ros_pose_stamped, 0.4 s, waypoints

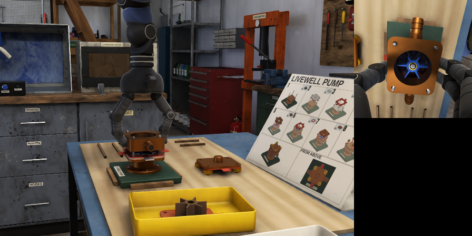R 567 26 112, -2 -7 -100, -99 15 1, 83, tips 0 -54 176, 15 52 178, -15 51 178. Base. Camera 152 -927 331, 47 87 -16, 88 -47 1
pose: {position: {x: 0.5672, y: 0.0256, z: 0.1118}, orientation: {x: 0.652, y: -0.757, z: 0.019, w: 0.031}}
gripper: {position: 0.0833}
thumb: {thumb_x: 0.0000, thumb_y: -0.0542, thumb_z: 0.1764}
index: {index_x: 0.0152, index_y: 0.0523, index_z: 0.1781}
middle: {middle_x: -0.0152, middle_y: 0.0510, middle_z: 0.1778}
base: {forward: 0.0000, left: 0.0000, turn_left: 0.000}

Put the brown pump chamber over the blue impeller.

pose: {position: {x: 0.5674, y: 0.0257, z: 0.1046}, orientation: {x: 0.652, y: -0.757, z: 0.019, w: 0.031}}
gripper: {position: 0.0685}
thumb: {thumb_x: 0.0000, thumb_y: -0.0162, thumb_z: 0.1684}
index: {index_x: 0.0152, index_y: 0.0211, index_z: 0.1729}
middle: {middle_x: -0.0152, middle_y: 0.0221, middle_z: 0.1728}
